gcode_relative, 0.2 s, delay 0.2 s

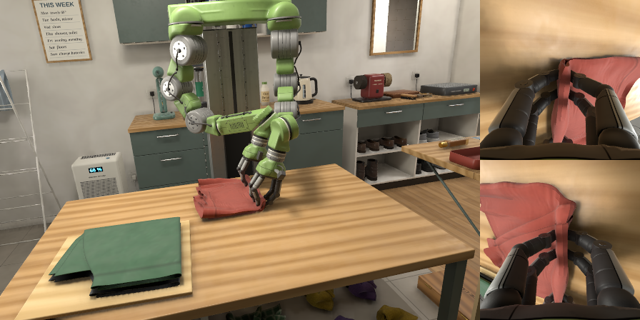R 306 -45 25, 1 -34 -94, -5 94 -34, 5, tips 18 -8 146, 18 13 146, -18 12 146, -18 -9 147. L 480 -40 21, 0 -35 -94, 3 -94 35, 4, tips 18 15 146, 18 -5 146, -18 -5 146, -18 15 147. Base. Camera 1427 -286 488, -93 18 -31, 21 98 -7

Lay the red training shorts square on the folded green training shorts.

T1 G91 G1 X-1.4 Y-1.9 Z3.5 A4.2 B0.3 C0.0 S0.5
T2 G91 G1 X-0.6 Y-1.5 Z4.9 A-0.3 B0.0 C0.0 S0.0
